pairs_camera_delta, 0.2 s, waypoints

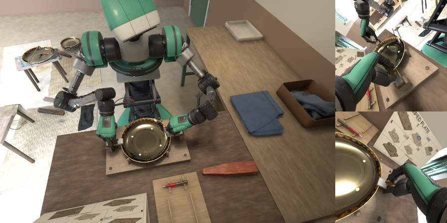R -246 131 790, -7 62 78, 6 78 -62, 9, tips 13 35 125, 24 57 125, 7 61 126, -10 43 56, -22 42 51. L 37 90 828, -9 58 81, 100 5 8, 9, tips 16 -33 124, 23 -55 126, 5 -57 125, -10 -43 56, -22 -41 51. Base. Camera 796, 2 -60 -80

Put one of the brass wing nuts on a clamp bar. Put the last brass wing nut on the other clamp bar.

R: position x=+1 y=+0 z=+1 rotation rx=+0.0 ry=+9.6 rz=+13.4 grip=-9 thumb thumb_x=+3 thumb_y=+18 thumb_z=-6 index index_x=-2 index_y=-10 index_z=-4 middle middle_x=-1 middle_y=-10 middle_z=-5 ring ring_x=+0 ring_y=-1 ring_z=+0 little little_x=+1 little_y=-1 little_z=+1 | L: position x=+0 y=+1 z=+1 rotation rx=+0.0 ry=+10.5 rz=+13.4 grip=-9 thumb thumb_x=+2 thumb_y=-17 thumb_z=-6 index index_x=-1 index_y=+10 index_z=-4 middle middle_x=+0 middle_y=+8 middle_z=-4 ring ring_x=+0 ring_y=+0 ring_z=+0 little little_x=+1 little_y=+0 little_z=+1 | base forward=+0 left=+0 turn_left=+0.0
